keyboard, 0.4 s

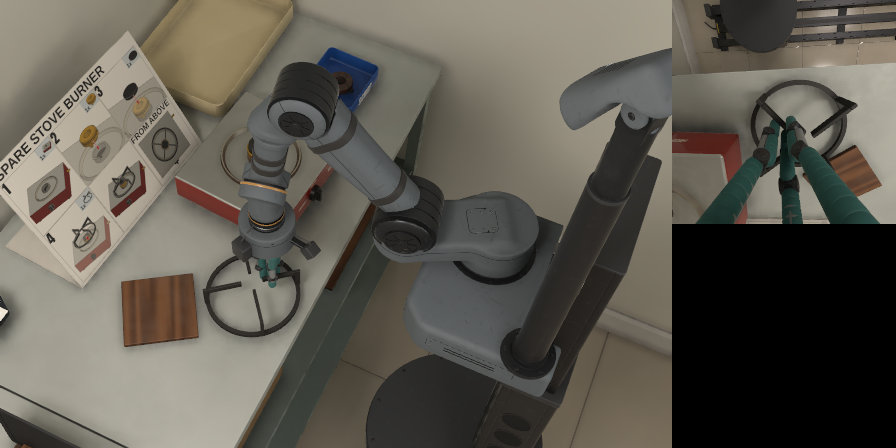R -62 1545 899, 2 100 0, 25 0 -97, 12. Base. Camera 1608, 3 83 55, 100 -4 0

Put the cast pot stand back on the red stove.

> r76 w1 x12
